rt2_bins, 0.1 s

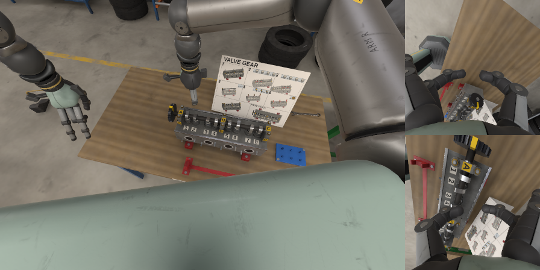R 553 -22 263, 0 0 -100, 100 8 0, 31, tips 0 -25 129, 23 102 129, 0 24 131, -23 102 129. L 495 373 298, 0 1 -100, 100 4 0, 23, tips 0 21 129, 23 -103 129, 0 -19 131, -23 -102 129. Base. Camera 118 -5 781, 44 -6 -90, -13 -99 0

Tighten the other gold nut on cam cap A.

0 125 113 136 128 128 128 163 128 128 128 128 128 128 128 128 128 128 128 128 128 128 128 128 128 128 209 128 128 128 128 128 128 128 128 128 128 128 128 128 128 128
